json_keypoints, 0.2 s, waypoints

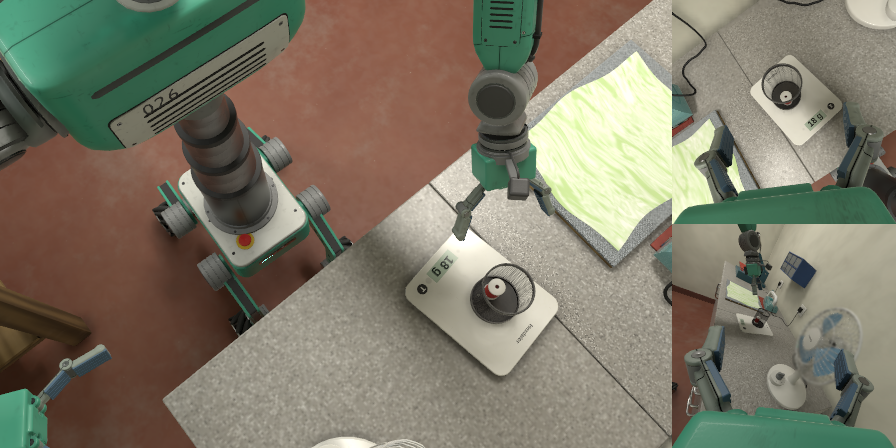R 433 -324 1197, 36 93 -7, 88 -32 35, 116. L 527 230 1069, 55 -21 -80, -35 -94 0, 116. Camera 598 -127 1917, -25 18 -95, 60 80 0
{"right": {"points": [389.2, -435.6, 1205.1, 372.7, -302.5, 1173.0, 492.6, -345.6, 1220.5]}, "left": {"points": [460.3, 254.9, 1165.3, 503.1, 165.8, 1069.1, 550.7, 293.2, 1068.4]}}

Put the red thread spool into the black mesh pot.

{"done": true}
